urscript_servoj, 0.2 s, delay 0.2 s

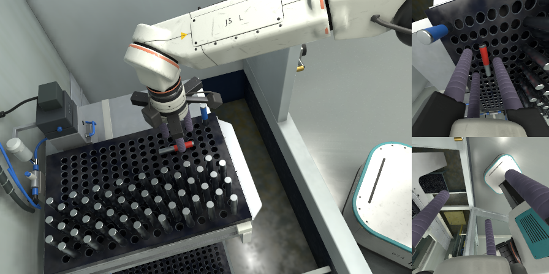R joints 136 17 81 100 100 107 -135, 430 63 291, 0 0 -100, 0 -100 0, 116. L joints 119 29 -5 44 15 -84 44, 716 588 55, 0 0 -100, -70 71 0, 47. Torso joints 792. Camera 413 882 660, 34 -44 -83, -86 -50 -9
servoj([2.3731, 0.2942, 1.4057, 1.7528, 1.7438, 1.8616, -2.3555]) # right
rq_move(0) # right
servoj([2.0729, 0.4993, -0.0951, 0.7723, 0.2699, -1.4700, 0.7648]) # left
rq_move(151) # left
set_torso([0.792])

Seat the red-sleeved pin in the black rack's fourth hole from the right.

servoj([2.0652, 0.5046, -0.1013, 0.8006, 0.2594, -1.4256, 0.7519]) # left
rq_move(191) # left
